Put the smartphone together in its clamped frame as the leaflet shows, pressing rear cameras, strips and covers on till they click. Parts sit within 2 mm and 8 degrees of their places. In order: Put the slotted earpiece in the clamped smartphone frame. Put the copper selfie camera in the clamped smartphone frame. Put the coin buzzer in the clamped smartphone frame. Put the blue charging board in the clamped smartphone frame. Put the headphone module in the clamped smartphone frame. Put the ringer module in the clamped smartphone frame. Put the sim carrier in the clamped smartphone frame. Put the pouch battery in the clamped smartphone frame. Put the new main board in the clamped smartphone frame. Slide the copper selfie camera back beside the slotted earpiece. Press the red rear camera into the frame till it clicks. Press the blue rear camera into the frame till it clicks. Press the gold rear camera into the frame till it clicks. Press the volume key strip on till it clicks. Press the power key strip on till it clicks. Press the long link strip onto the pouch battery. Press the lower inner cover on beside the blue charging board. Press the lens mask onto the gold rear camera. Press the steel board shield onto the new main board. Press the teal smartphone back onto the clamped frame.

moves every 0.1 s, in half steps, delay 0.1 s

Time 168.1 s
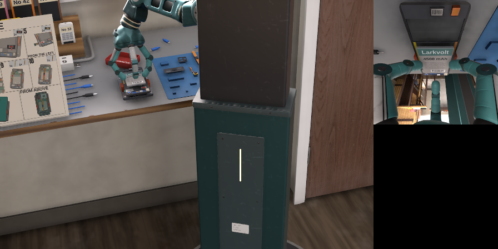C533 R450731675510590458594478474053t500463644i533519645m476514643e510668651

hold
R500506500
R498510501501502502500
R499508503
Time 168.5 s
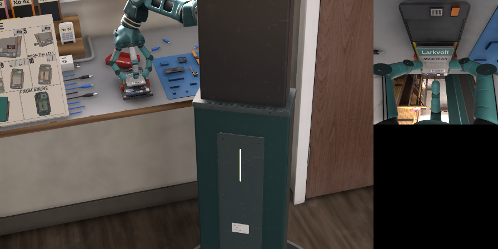C533 R450732675509590458594478474053t500463644i533519645m476514643e510668650

R501506502500500500500
hold
R498502501
R497500499
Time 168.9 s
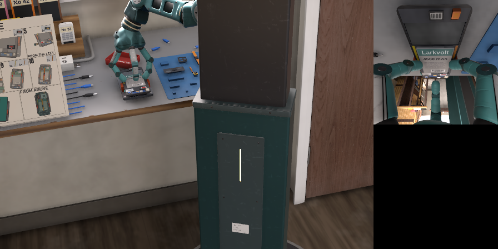C533 R450733675509590458594478474053t500463644i533519645m476514643e509668651

R499500498
R501500497
R503500496
R504500500
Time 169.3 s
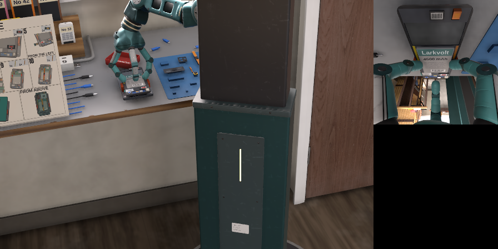C533 R450733675509590458594479474053t500463644i533519645m476514643e510668650

R504502503
R500502504
Rt500508497i492494498
hold
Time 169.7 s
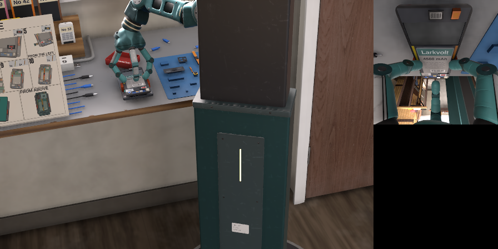C533 R450733675509590458594478474053t500462644i533519645m476514643e510668651

R498502501t500506498i494496499
Rt500502499i498499499
R498500501t500499501i500500501m500500501
R498498501t500498502i501501502m499501502
R500496500t500499500i500500501m500500501
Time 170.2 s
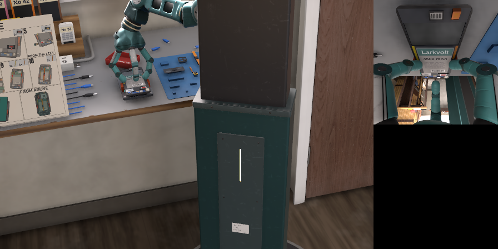C533 R450733675509590458594478474053t500462645i533519646m475514644e509668651

R500494500t500499501i501501501m499500501
R500492500t500498503i502501503m499501503
R500486500t500497504i502501502m494503504
R502484499m492504503
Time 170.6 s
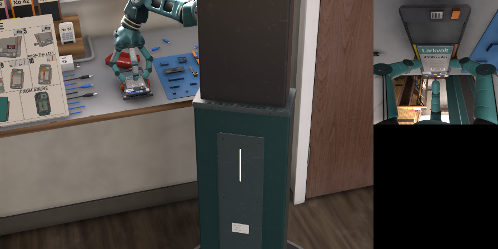C533 R450731675509590458594479474059t500459648i535520649m473516647e510668651

R502478499t500499501m493504502
R500474500m494503501
R500482500t500501499
Ri501500500
